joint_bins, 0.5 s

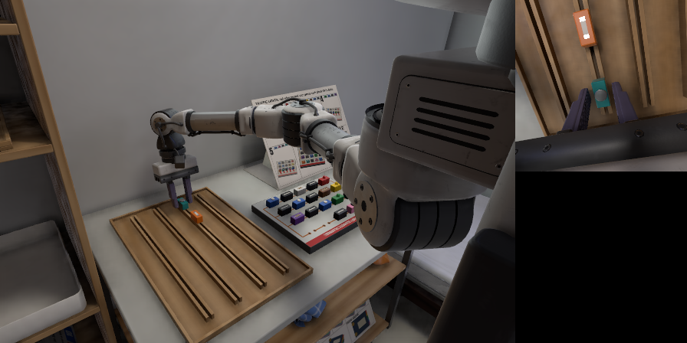R joints 31 88 -96 68 -83 93 -143, 827 33 38, -20 0 -98, -1 100 0, 32. Torso joints 598. Base. Camera 96 345 522, 70 -56 -45, -61 -79 2

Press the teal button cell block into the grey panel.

128 128 128 128 128 128 128 0 128 128 128 128
